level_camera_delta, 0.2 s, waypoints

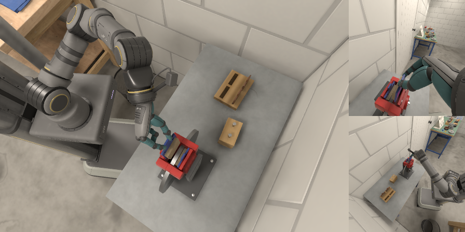R -65 487 111, 51 79 -33, -53 -1 -85, 6, tips 13 25 105, 13 50 106, 5 38 53. Base. Camera 846, -8 94 34, 100 9 0

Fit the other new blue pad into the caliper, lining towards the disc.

R509502494513501526494t502515496i503485495m500500500 B501501500
